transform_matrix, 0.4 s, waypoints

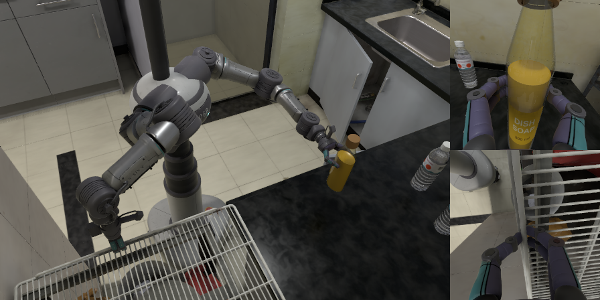R 152 -464 1010, 6 -5 -100, 76 -65 8, 0, tips 0 -7 96, 8 5 97, -8 5 97. L 557 47 962, 82 -58 -5, -58 -82 1, 39, tips 0 27 96, 8 -23 97, -8 -23 97. Camera 514 -677 1716, -29 61 -74, 90 43 1
right matrix: 0.651 0.757 0.055 0.152 0.759 -0.649 -0.051 -0.464 -0.003 0.076 -0.997 1.010; gripper: 0.000; thumb: 0.000 -0.007 0.096; index: 0.008 0.005 0.097; middle: -0.008 0.005 0.097
left matrix: 0.051 -0.577 0.815 0.557 -0.023 -0.817 -0.577 0.047 0.998 0.010 -0.055 0.962; gripper: 0.039; thumb: 0.000 0.027 0.096; index: 0.008 -0.023 0.097; middle: -0.008 -0.023 0.097

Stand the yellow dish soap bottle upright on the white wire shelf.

right matrix: 0.651 0.757 0.056 0.152 0.759 -0.649 -0.051 -0.464 -0.003 0.076 -0.997 1.010; thumb: 0.000 0.003 0.091; index: 0.008 -0.003 0.093; middle: -0.008 -0.003 0.093
left matrix: 0.039 -0.692 0.721 0.502 -0.028 -0.722 -0.692 -0.042 0.999 0.007 -0.048 1.056; gripper: 0.024; thumb: 0.000 0.006 0.090; index: 0.008 -0.005 0.092; middle: -0.008 -0.004 0.092
